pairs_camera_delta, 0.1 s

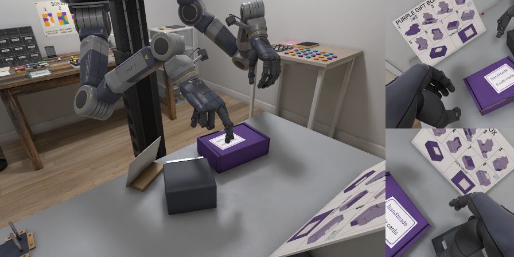R 47 4 648, 6 87 50, 75 29 -59, 96, tips 15 -12 123, 24 106 124, 6 106 125, -10 40 66, -21 39 59. L 206 -150 792, -14 91 38, -47 -40 79, 30, tips 15 -25 125, 21 -70 125, 4 -70 126, -13 -70 122, -28 -71 109. Base. Camera 473, -5 -87 -50

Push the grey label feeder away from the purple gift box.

R: position x=-16 y=+10 z=-21 rotation rx=+0.5 ry=+7.3 rz=+4.3 thumb thumb_x=+0 thumb_y=+0 thumb_z=+1 index index_x=+0 index_y=+1 index_z=-1 middle middle_x=+0 middle_y=+0 middle_z=+1 ring ring_x=+0 ring_y=+0 ring_z=+1 little little_x=+1 little_y=+0 little_z=+0 | L: position x=+0 y=+1 z=+0 grip=+1 thumb thumb_x=+0 thumb_y=+0 thumb_z=+0 index index_x=+0 index_y=+0 index_z=+0 middle middle_x=+0 middle_y=+0 middle_z=+0 ring ring_x=+0 ring_y=-1 ring_z=+0 little little_x=+0 little_y=+0 little_z=+0 | base forward=+0 left=+0 turn_left=+0.0
